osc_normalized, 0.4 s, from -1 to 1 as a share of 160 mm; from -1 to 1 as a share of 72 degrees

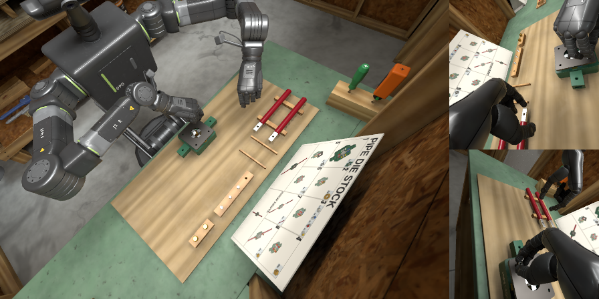R 402 44 85, 2 2 -100, 65 76 3, 2, tips 15 37 125, 24 54 125, 7 55 125, -10 42 59, -21 40 54. L 529 196 130, 0 0 -100, -50 87 0, 19, tips 15 -23 124, 15 -71 126, 6 -43 74, -10 -40 66, -22 -39 60. Base. Camera 819 -164 742, -33 25 -91, 76 64 -10

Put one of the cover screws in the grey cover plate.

[-0.001, 0.001, -0.041, 0.000, 0.000, 0.000, 1.00, 0.000, 0.000, 0.000, 0.000, 0.000, 0.000, 0.000, 0.000, 0.000, 0.000, 0.000, 0.000, 0.000, 0.000, 0.000, 0.000, 0.000, 0.000, 0.000, 0.000, 0.000, 0.60, 0.000, 0.000, 0.000, 0.000, 0.000, 0.000, 0.000, 0.000, 0.000, 0.000, 0.000, 0.000, 0.000, 0.000, 0.000, 0.000, 0.000, 0.000]
